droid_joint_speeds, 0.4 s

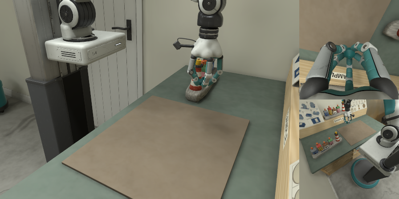R joints 4 31 99 0 51 -49, 610 -39 1000, -1 -1 -100, 71 71 -1, 26, tips 0 -21 147, 20 -7 146, 12 18 147, -12 17 146, -19 -7 147. Torso joints 729. Base. Camera 742 -788 1292, -36 82 -44, 91 41 1

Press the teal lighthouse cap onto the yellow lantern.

[-0.41, -0.24, 0.19, -0.02, 0.05, 0.38, 0.93, 0.000, 0.000, 0.000, 0.000, 0.003, -0.001, 0.005, -0.003, 0.002, -0.003, 0.001, 0.001, 0.000, 0.000, 0.000, 0.000, 0.000, 0.000, 0.000]
